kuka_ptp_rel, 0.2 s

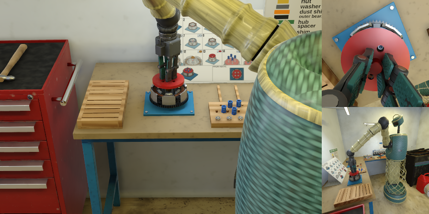R joints 119 6 -54 101 62 -51 29, 585 -687 130, 0 1 -100, -90 44 0, 19. Torso joints 725. Base. Camera 103 688 895, 30 -80 -53, -94 -34 -3

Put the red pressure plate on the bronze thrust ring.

PTP_REL {A1 -0.11, A2 0.09, A3 0.16, A4 -0.01, A5 0.10, A6 0.18, A7 -0.06}
GRIP(0.0)
